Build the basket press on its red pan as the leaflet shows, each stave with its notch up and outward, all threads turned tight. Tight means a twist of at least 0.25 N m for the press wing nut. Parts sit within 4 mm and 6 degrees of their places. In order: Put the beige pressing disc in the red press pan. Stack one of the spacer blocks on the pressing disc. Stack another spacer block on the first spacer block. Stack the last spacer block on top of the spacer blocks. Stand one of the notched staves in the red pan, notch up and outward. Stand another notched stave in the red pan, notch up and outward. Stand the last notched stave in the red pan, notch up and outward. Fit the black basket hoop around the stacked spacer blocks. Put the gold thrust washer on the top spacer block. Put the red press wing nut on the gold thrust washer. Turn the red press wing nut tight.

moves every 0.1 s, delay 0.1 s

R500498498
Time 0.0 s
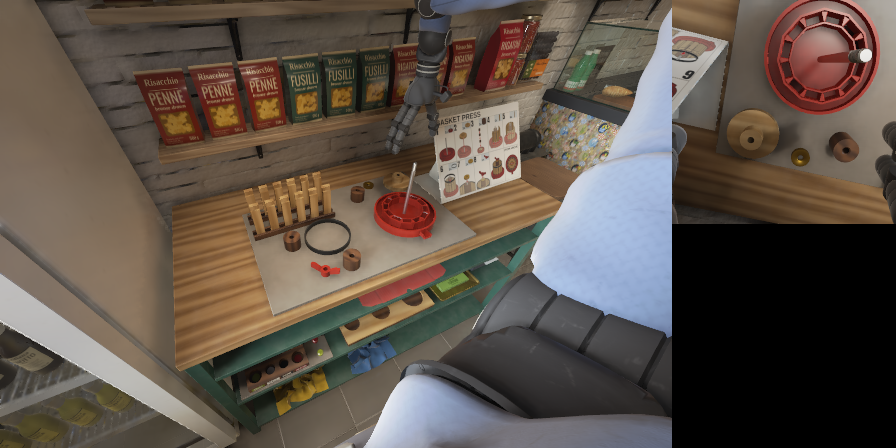C543 R561597455499600500417500444152t500408677i515590678m485590678e620486364

B498502506
B492508519
R498497498 B484515537
B477520551
B473523560
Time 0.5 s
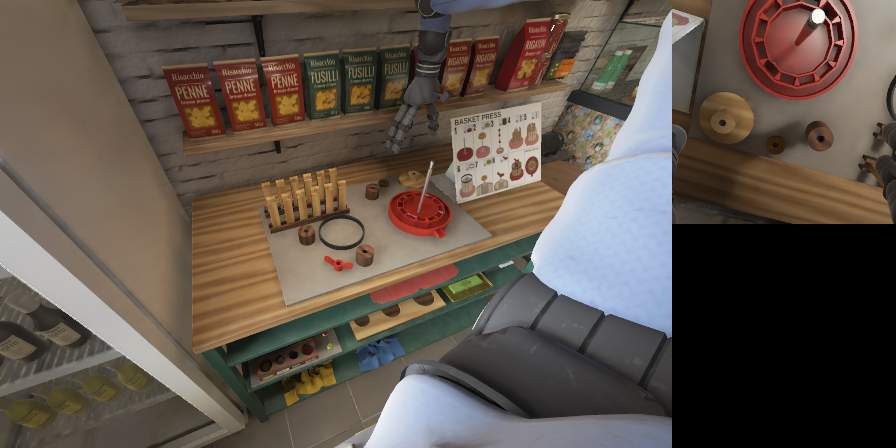C543 R560597455499600500417499444152t500408677i515590678m485590678e619485363

B473524562
B475522557
B480518546
B487512529
B495505512
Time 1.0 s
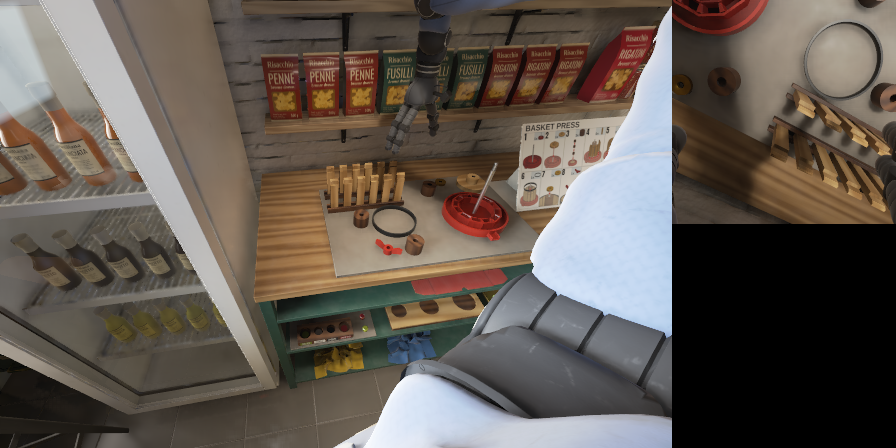C543 R561596456500600500417500444152t500408677i515590678m485590678e620486365

hold
hold
hold
hold
hold
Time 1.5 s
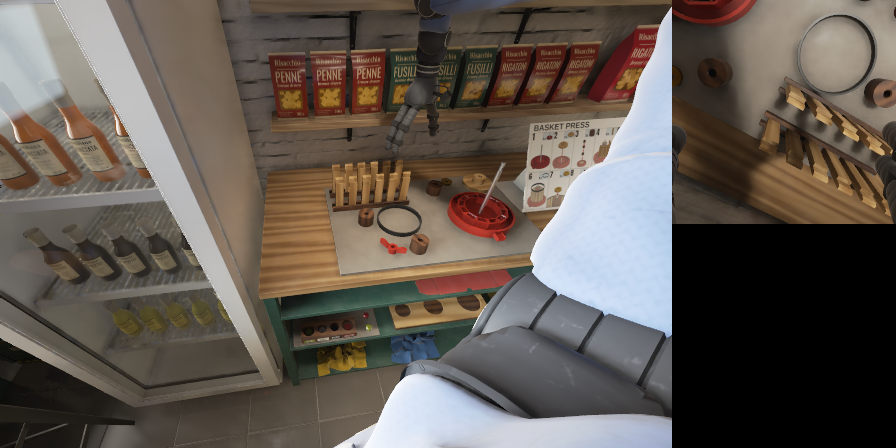C543 R561597455499600500417500444152t500408677i515590678m485590678e619486364

hold
hold
hold
hold
R500492498t500506500i500494500m500494500e496496500
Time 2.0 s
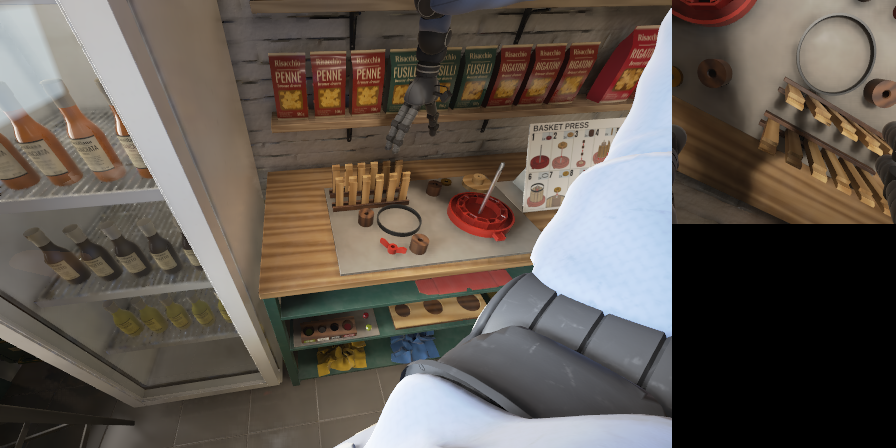C543 R561597455499600500417500444152t500408677i515590678m485590678e619486364

R502486499500501500500t500512500i500488500m500488500e494489497
R507484500501503500500t500511500i500489500m500489500e495487494
R514487502501506501500t500510499i500490499m500490499e500492493
R524491505502509501500t500507499i500489499m500489499e504493491
R532495507503512501500t500506500i500489500m500489500e509497490
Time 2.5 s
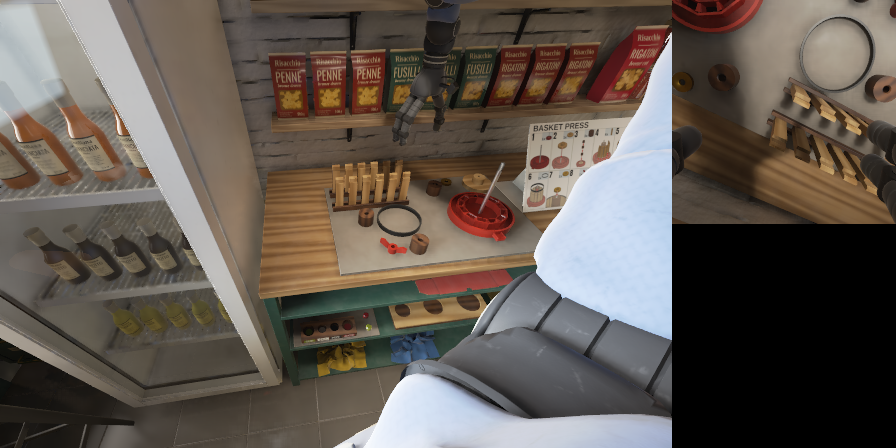C543 R567591457498600502413499451127t500424677i515573678m485573678e619479360

R536499508503514501500t500506500i500488500m500488500
R538502508504515501500t500507500i500487500m500487500
R539504509504515501500t500508500i500488500m500488500
R538505508504515501500t500508500i500488500m500488500
R538506508504515500500t500508500i500488500m500488500
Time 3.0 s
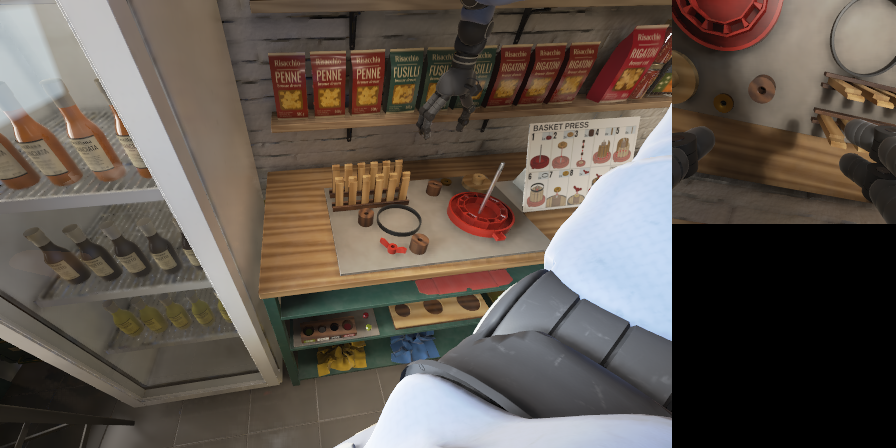C543 R587593463497600508403499477099t500434677i515556678m485556678e631486354

R537507508505515500500t500509500i500488500m500488500
R536509508505515499500t500509500i500489500m500489500
R537510508505515499500t500510500i500495500m500495500
R537512508506515499500t500510500i500496500m500496500
R535514507507514499500t500511500
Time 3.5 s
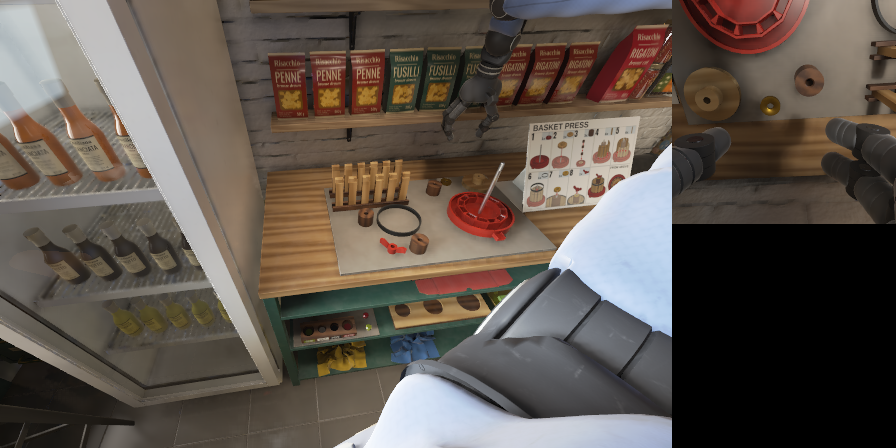C543 R608599468500598518400499505073t500448677i515543678m485543678e642496349

R533517506507513498500t500501500
R532519506507513498500t500507499i500492499m500492499
R531521507507513498500t500505500i500499500m500499500
R529524506507512498500t500509499i500495499m500495499
R528526506507511497500t500502500i500503500m500503500e509518499
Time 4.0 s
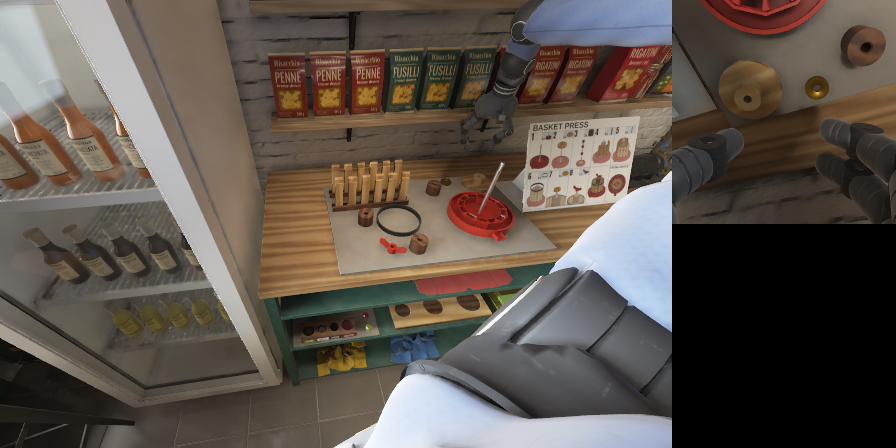C543 R625611473508596528404499529058t500458676i515538678m485538678e650507345

R526527505507511497500
R524529504507510497500e509524502
R521530504506509497500e509529503
R517529503505507497500
R513527502504506497500
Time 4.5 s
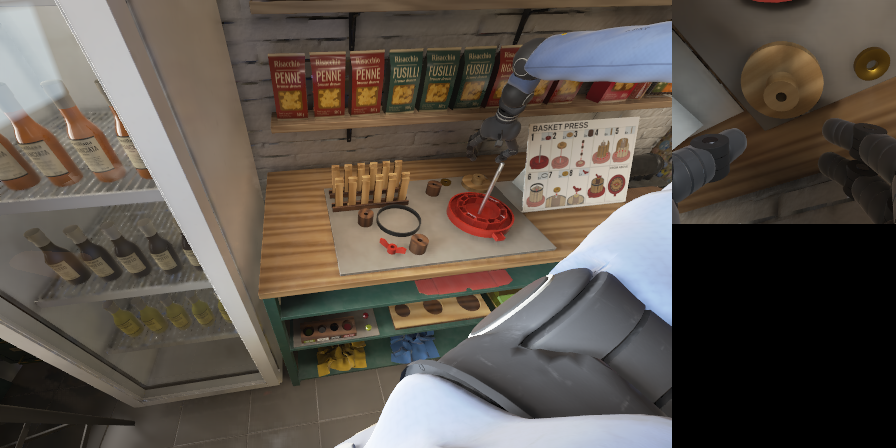C543 R638627476518592535411500545060t500458676i515540678m485540678e654517345

R508520501
R503512499502501499500
R500505498
hold
hold
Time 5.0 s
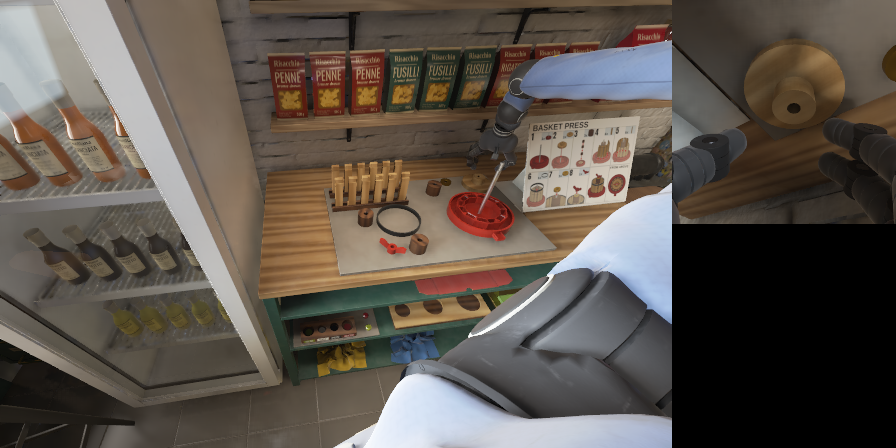C543 R640634477521590537412500548060t500458676i515540678m485540678e655520346

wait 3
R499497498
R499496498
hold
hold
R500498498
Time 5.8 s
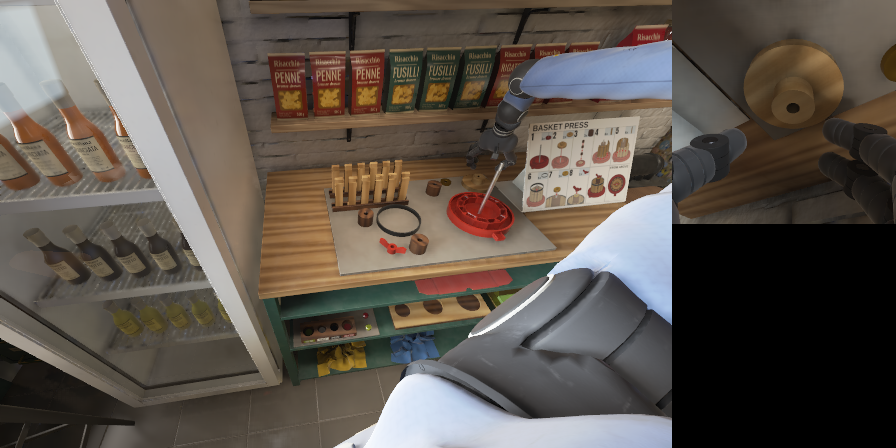C543 R640634477521590537412500548060t500458676i515540678m485540678e655520346

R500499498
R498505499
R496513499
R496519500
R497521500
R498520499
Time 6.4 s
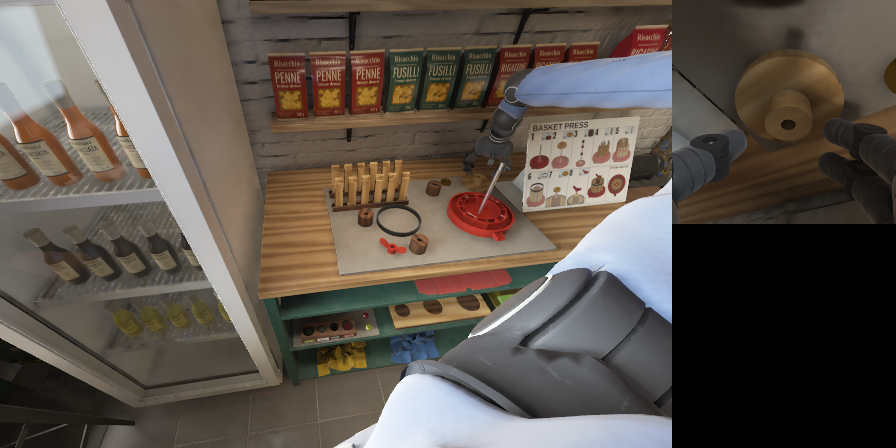C543 R639642477521590537412500548060t500458676i515540678m485540678e655525348

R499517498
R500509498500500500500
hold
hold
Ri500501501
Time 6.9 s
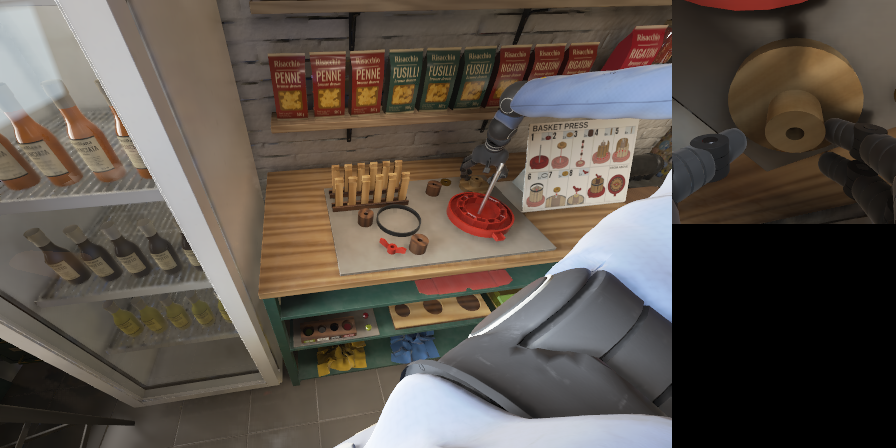C543 R638647477520591537412499548060t500458676i515540677m485540678e655528349

hold
R500492499i500501502
R500481499
R499474499
R499472498i500499499
R499481498
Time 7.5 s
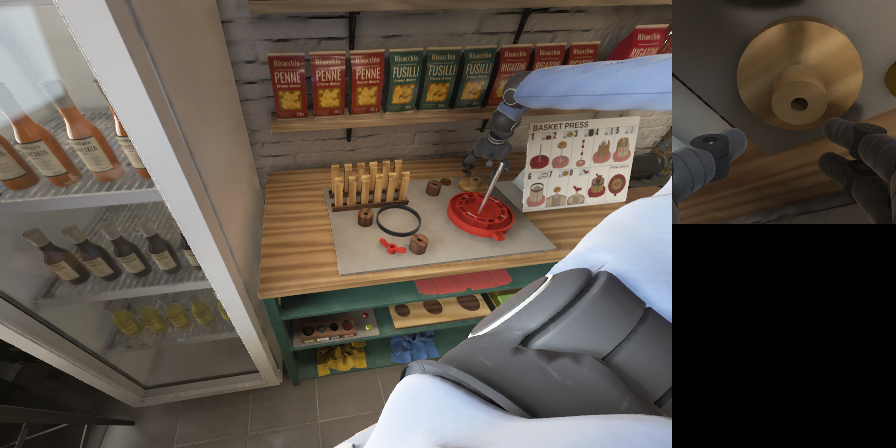C543 R638639477520591537412500548060t500458676i515541679m485540678e655523347

hold
hold
hold
hold
hold
R500496498
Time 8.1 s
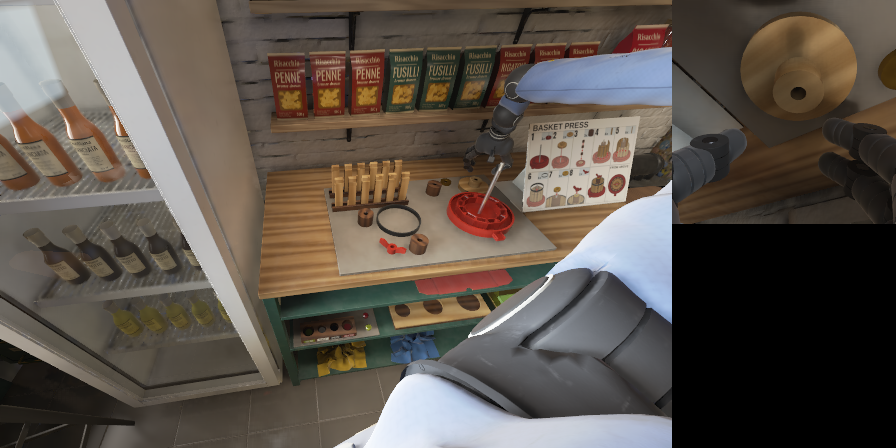C543 R638637477520591537412500548060t500458676i515540678m485540678e655523347

R500497498
hold
hold
hold
R499487498
R498476497
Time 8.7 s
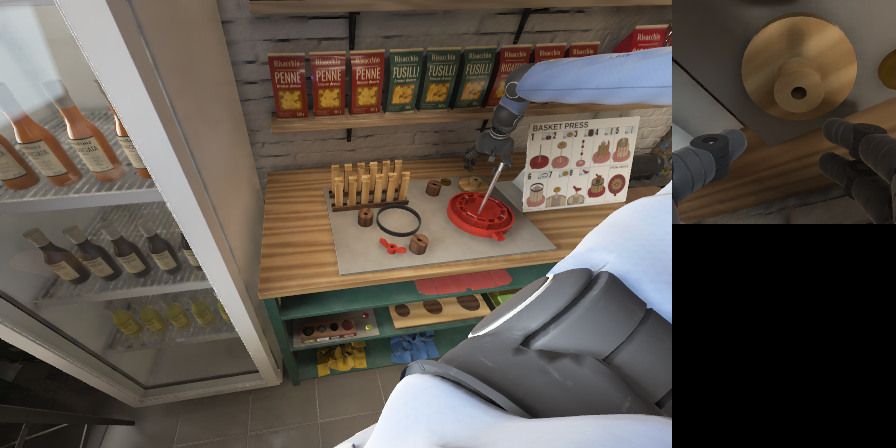C543 R638637477520591537412500548060t500458676i515540678m485540678e655522346

R495475493500498500500
R491483489500495500500
R490496488500494500500
R490508489500494500500
R493519492500496500500
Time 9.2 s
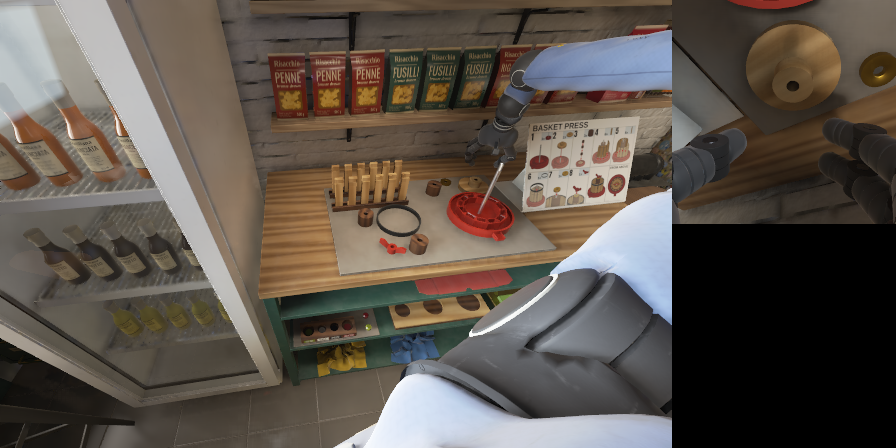C543 R635630473518590539409500542060t500458676i515540678m485540678e655515343

R497521496500498500500
R498513498
hold
hold
hold
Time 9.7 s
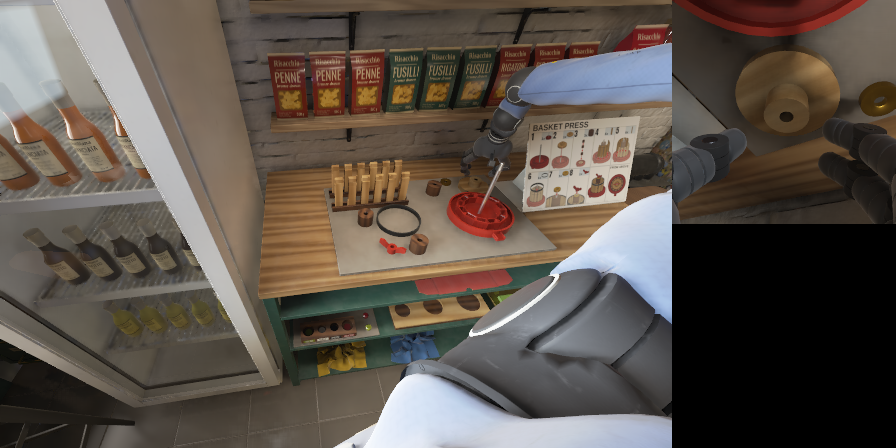C543 R633637472517590539408500539060t500458676i515540678m485540678e656517343

R500509498
R500520499
R500524499
R500519499
R500511498
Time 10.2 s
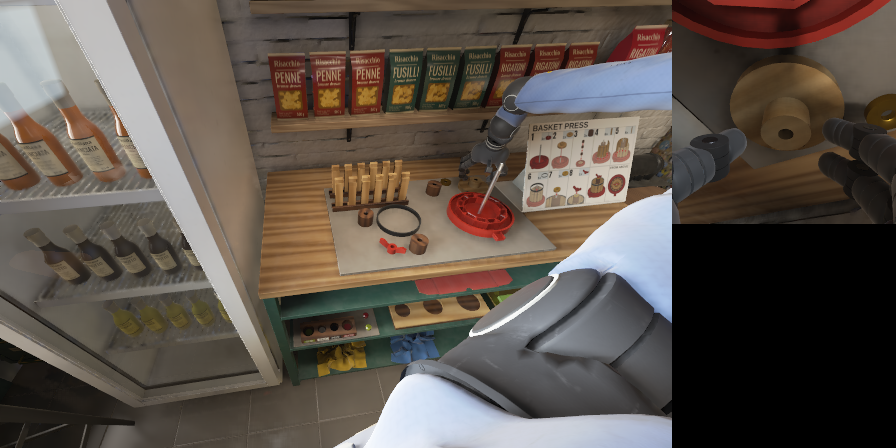C543 R633645472517591539408500539060t500458676i515540678m485540678e656522345

hold
R500499498
Ri500501501
Rt500504501i500497501m500496501
Rt500512501i500489501m500489501
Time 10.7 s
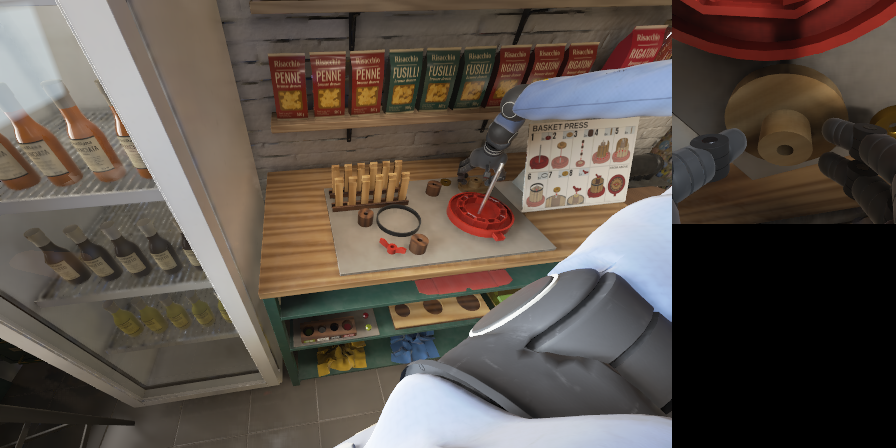C543 R633647472517591539408500540060t500458676i515540677m485540678e656523345

Rt500512500i500489500m500489500
Rt500511500i500488500m500489500
Rt500501500i500495500m500494500
Ri500495500m500496500
Rt500505499i500499500
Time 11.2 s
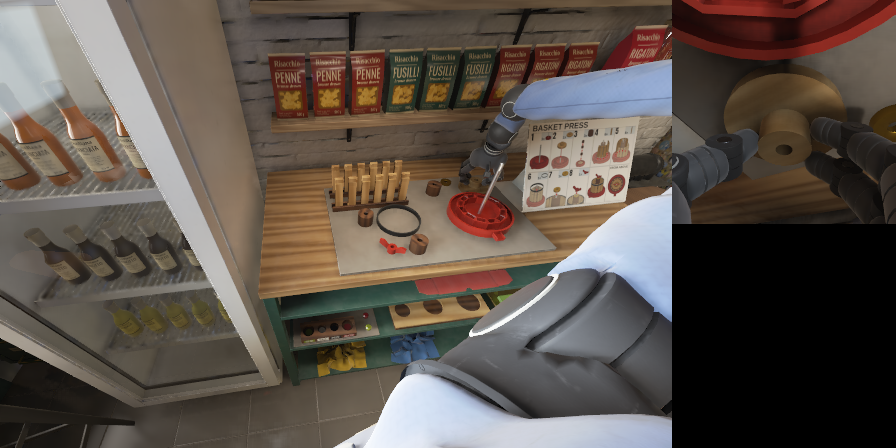C543 R633647472517591539408500540039t500468677i515530678m485528679e656523345

Rt500511497i500495499m500494498
Rt500517495i500491498m500490497
Rt500517494i500490497m500488496
R499497499t500517495i500491498
R499486499t500516495m500487496
R498471498t500513496i500493498m500489497
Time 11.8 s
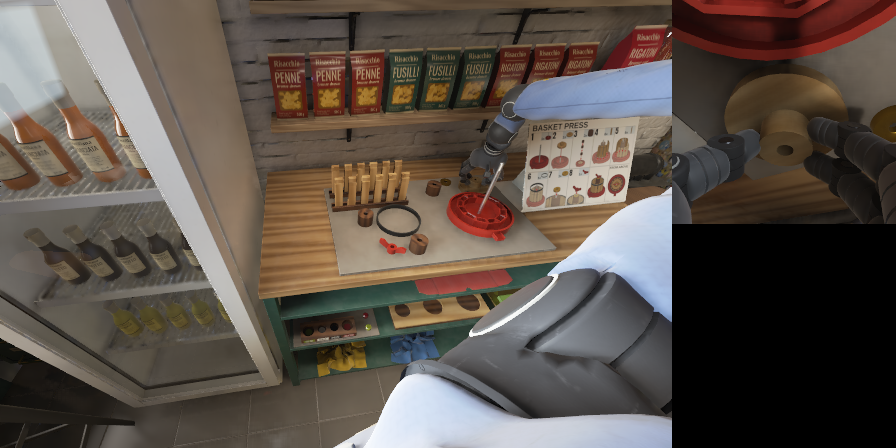C543 R633647471517591539408500540035t500471676i515528677m485528678e656522345

R494452497t500511497i500493498m500489497e498481494
R490441494500499500500e497475492
R485436490500498500500t500513496i500492498m500488497e497472488
R481439483500497500500t500515495i500491497m500487496
R478443475499496500500
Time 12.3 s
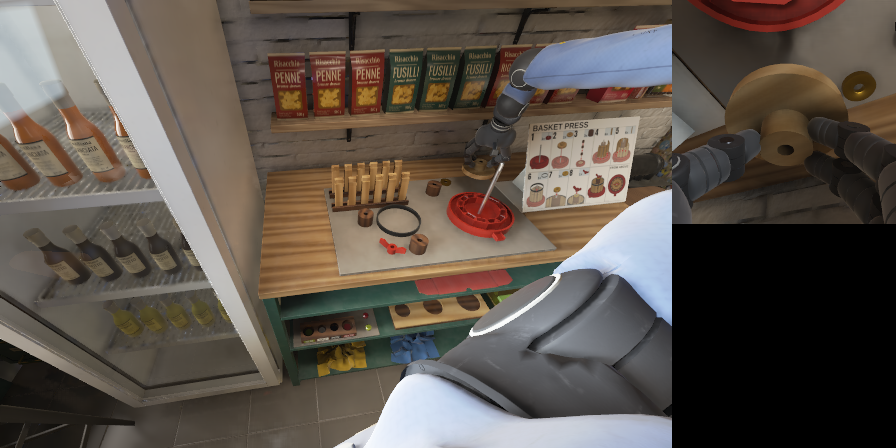C543 R628620469516590540407500538035t500471677i515528678m485528678e655506337

R478446469499496501500
R477450464500495501500i500491498
R477455460500495500500
R477464455499496500500
R479474454499496501500
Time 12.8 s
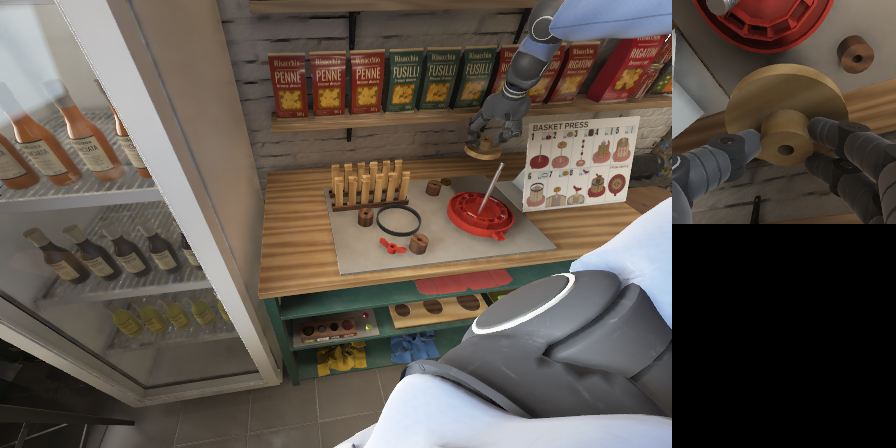C543 R616594451513590541405500530035t500471676i515528678m485528678e656489320

R482486461499497501500
R486493470e502492485
R492498484
R497499494
hold
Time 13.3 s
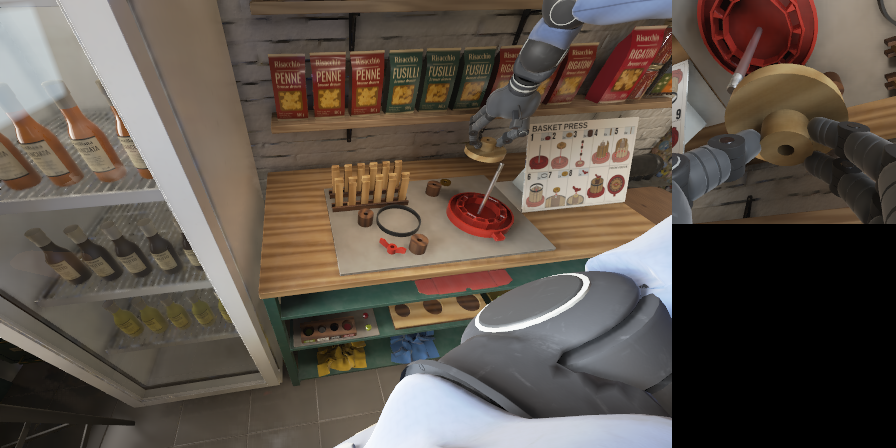C543 R609589436511590541404500527035t500471676i515528678m485528678e657485312

hold
R509498493
R520498488
R527498484500500501500
R527499484
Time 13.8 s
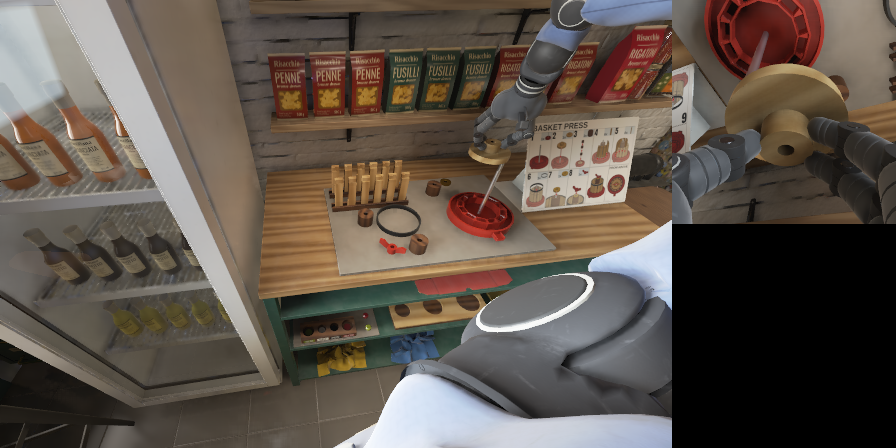C543 R615590433511591541404500527035t500471676i515528678m485528678e659485305

R519504489500500501500
R510510494
R503514497
R500515499
R499522498
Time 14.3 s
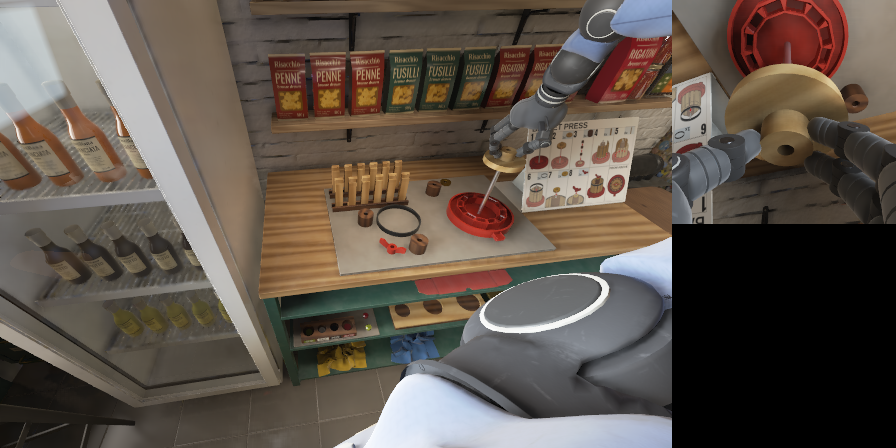C543 R622595429510591541404498527035t500471676i515528678m485528678e661487301

R500531498
R500540499
R500546499
R500548498
R499548497
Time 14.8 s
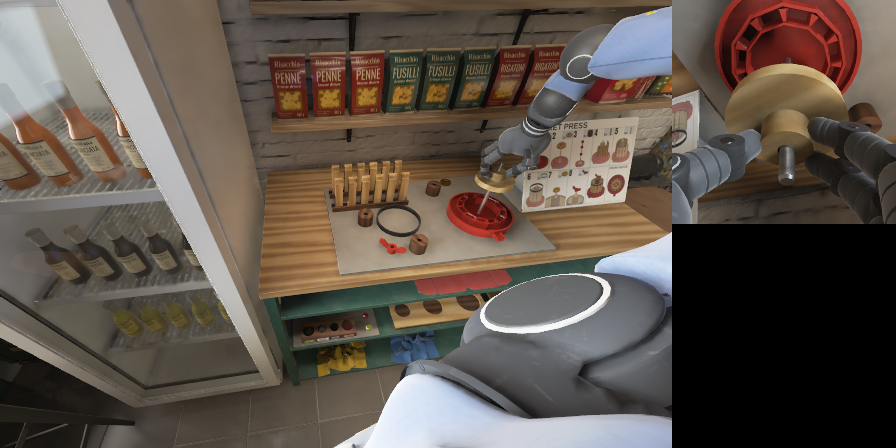C543 R622616429510591540404498527035t500471676i515528678m485529678e664496308

R500543498
R500536498
R500524498t500514496i500490497m500485496
R500513498
R500504498
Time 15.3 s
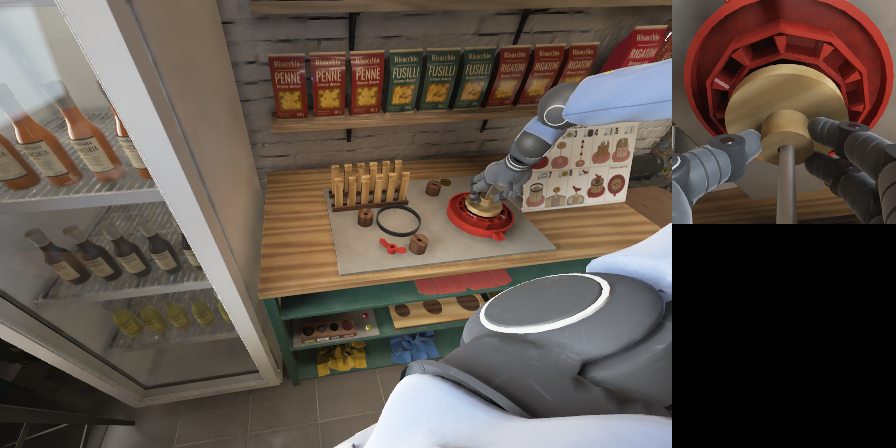C543 R622636429510591541404498527035t500471676i515528678m485529678e665503314

hold
hold
R500503498
R499509498499500500500
R499511498
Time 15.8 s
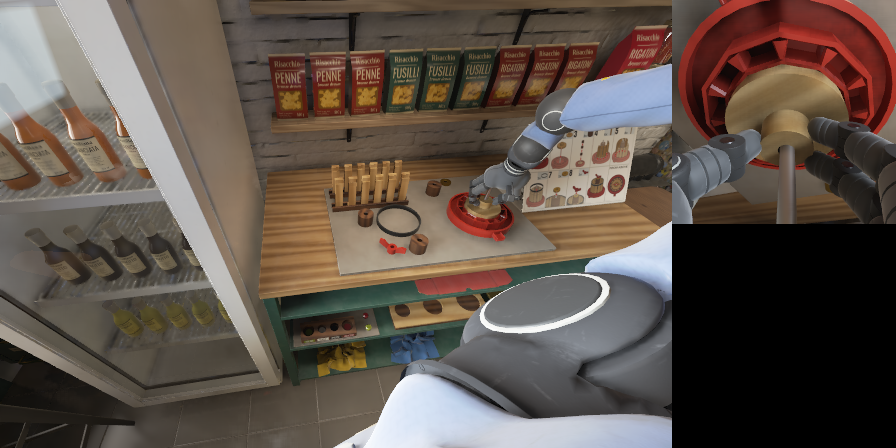C543 R622638429510591541404498527035t500471676i515528678m485529678e665504316

R500509499
R500504499
hold
hold
R500498498t500511497i500493498m500489497
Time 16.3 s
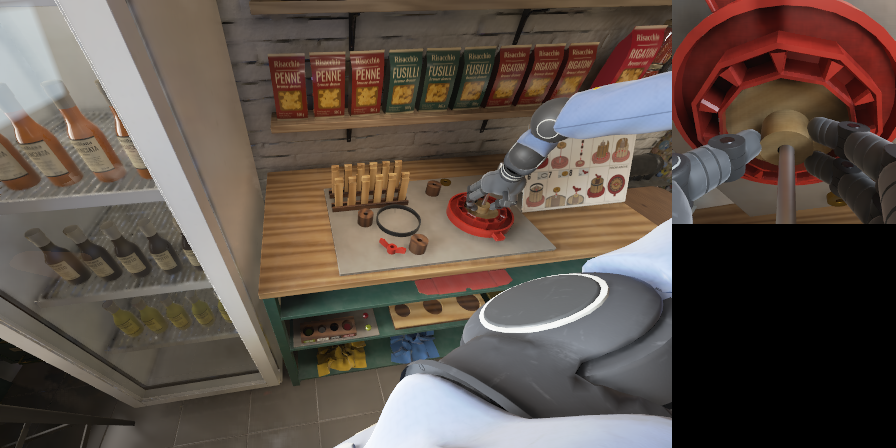C543 R622642429510591540404499527037t500470677i515529678m485530678e665506317

Rt500504499i500497499m500496499
Rt500499500i500501500m500501500
Rt500498500i500502500m500502500
Rt500497500i500503500m500503500
Rt500496500i500504500m500504500
Rt500492500i500508500m500508500
Rm500506500
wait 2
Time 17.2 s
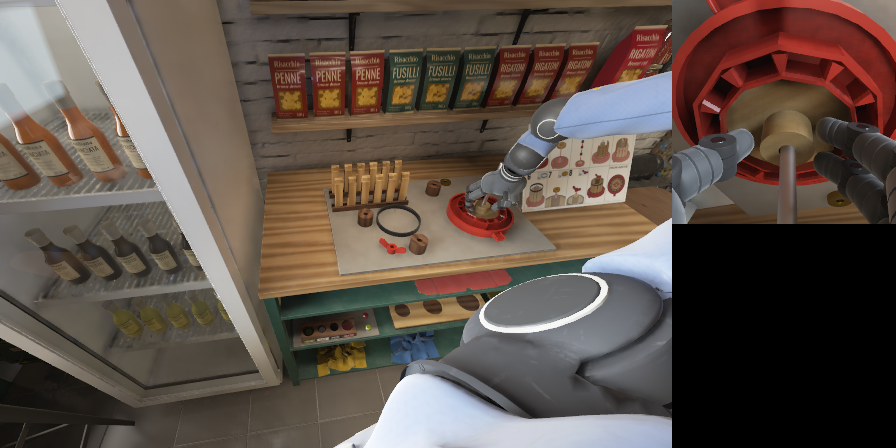C543 R622642429510591540404499527053t500462677i515537678m485538679e665506317

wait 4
R499499500
hold
hold
hold
R500486499t500493500i500508501m500506500
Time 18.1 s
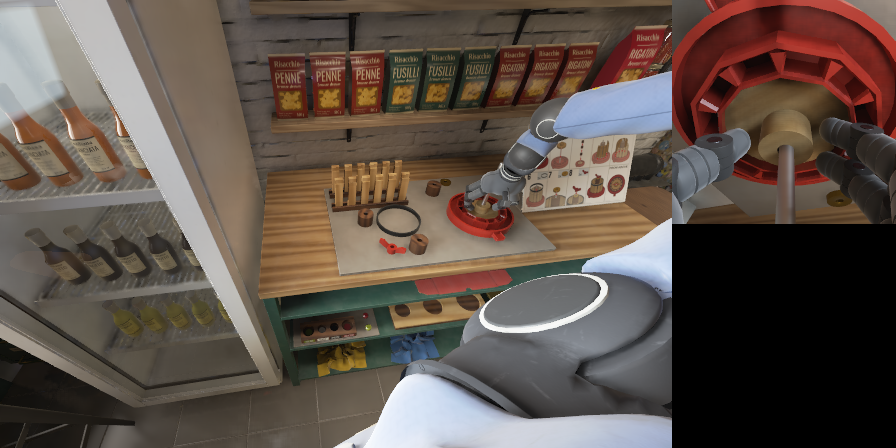C543 R621642429510591540404499527055t500461677i515538678m485538679e665506317

R500472499i500509501
R499461498i500506500
R498456499
R498456503i500499500
R497462510499499500500
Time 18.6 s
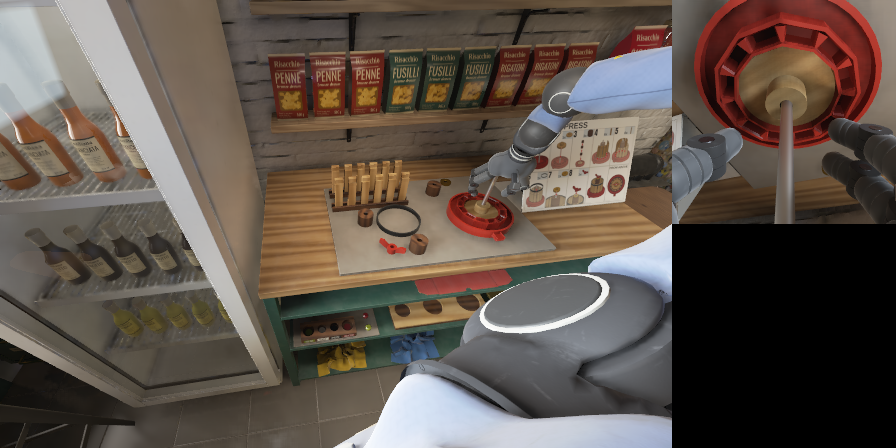C543 R621623430510591540404499527068t500454677i515545678m485544678e664498311

R491470524499498500500
R484478537499498500500
R475491544
R469504545499499499500
R464517540500500499500
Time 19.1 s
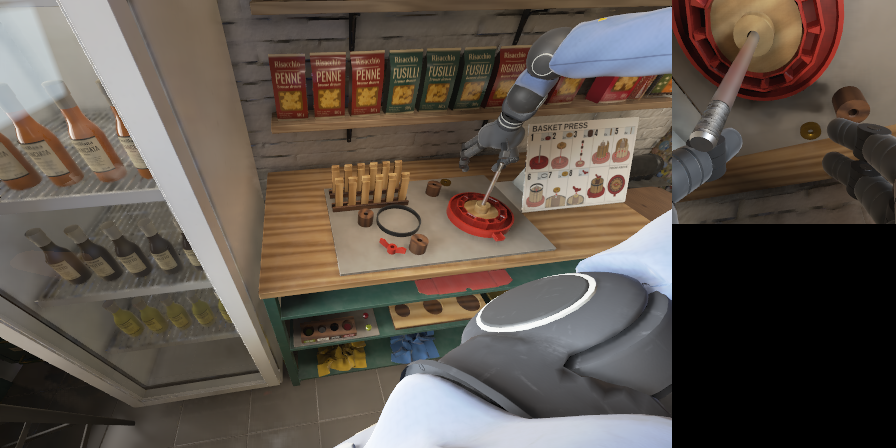C543 R612615449509592538403499524068t500454677i515544678m485544678e660506328

R462525534500501499500
R466528526501502499500
R471528520
R476527515501501500500
R483526510
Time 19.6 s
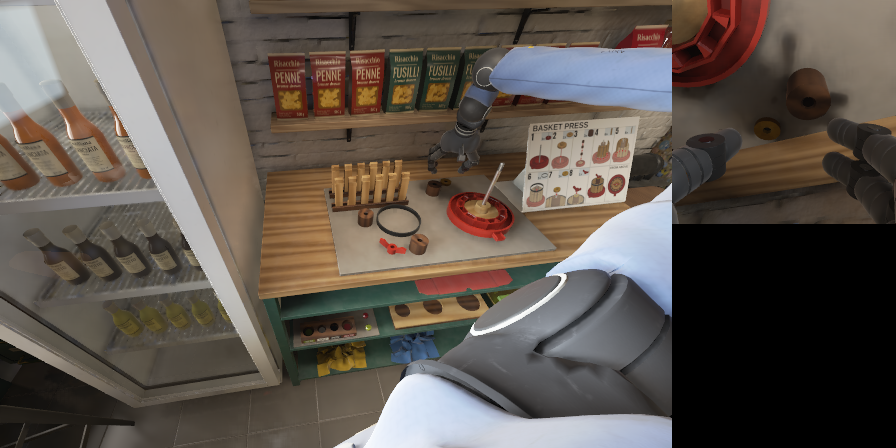C543 R595631463510592537403500526068t500454677i515544679m485544678e656535350

R491522505
R496512501
R498502499
hold
R499498499500501500500
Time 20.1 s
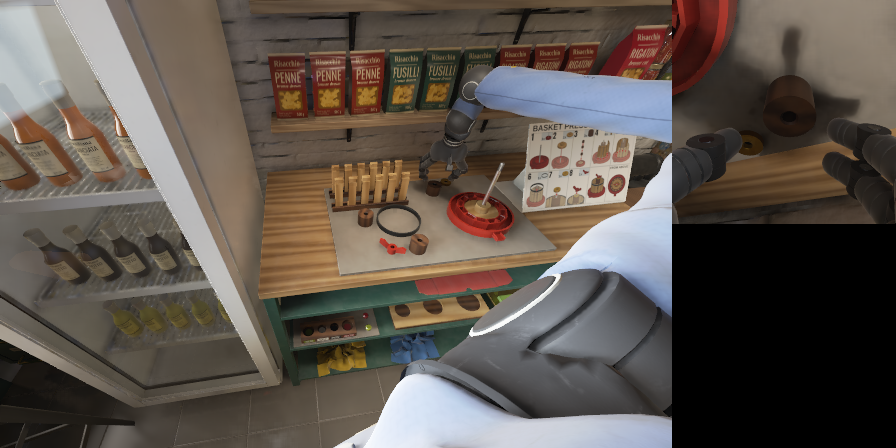C543 R593637465510592538403500526068t500454677i515544679m485544678e655543352

R500498499
hold
hold
R499499498
R499506499
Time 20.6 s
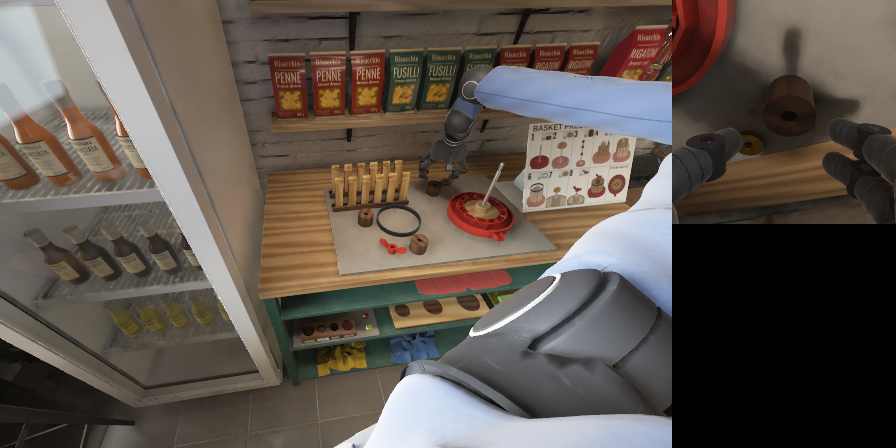C543 R593637465510592538404500527068t500454677i515544679m485544678e655543353

R498514499
R498519499
R499520499
R500518499
R500514499
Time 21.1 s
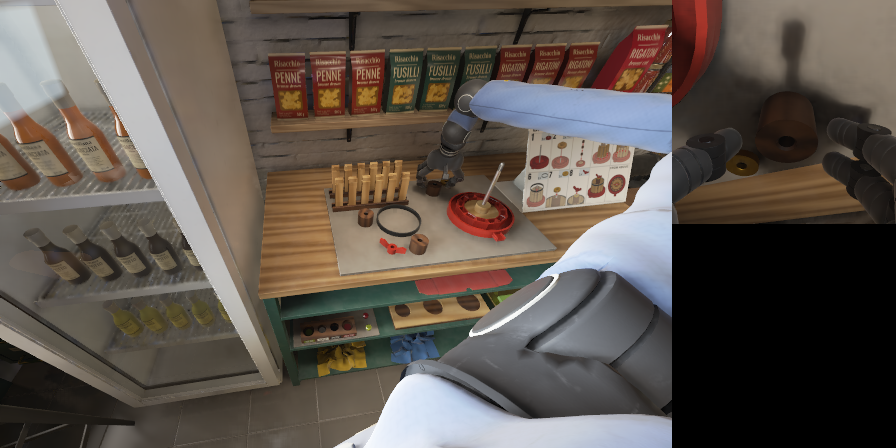C543 R592647465510592537404500527068t500454677i515544679m485544678e654548354

R500508498
hold
hold
hold
Rt500504500i500495500m500495500
Rt500512500i500488500m500488500
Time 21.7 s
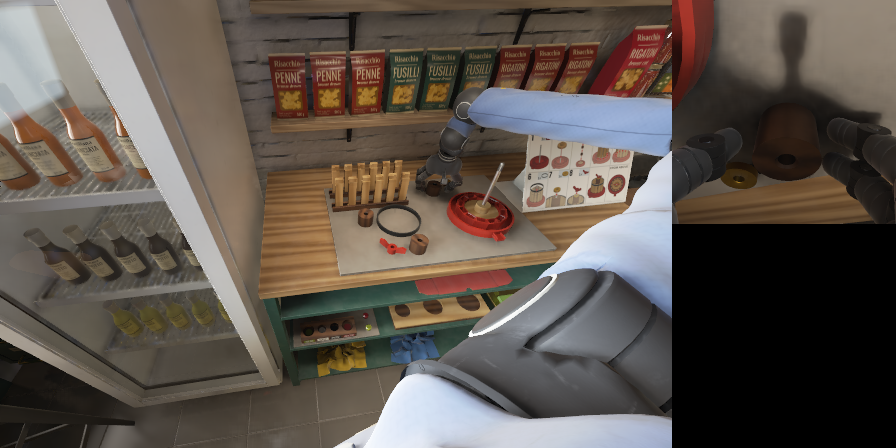C543 R593650465510592538404500527068t500454677i515544679m485544678e654548354

Rt500512500i500488500m500488500
Rt500502499i500498499m500498499
Rt500505499i500495499m500495499
Rt500510498i500492498m500492498
Rt500514497i500489498m500489498
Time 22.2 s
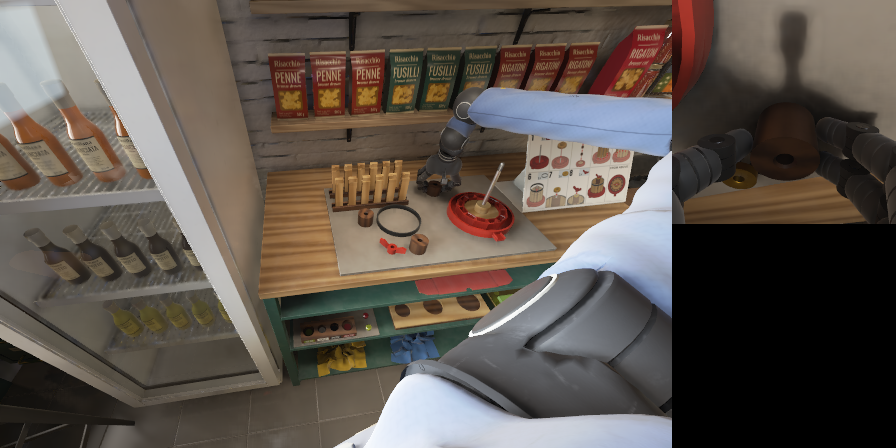C543 R593650465510592538404500527047t500465676i515534678m485534678e654548354

hold
R499496499t500511497i500490498m500490498
R499487499
R500475497
R504460493i500491498
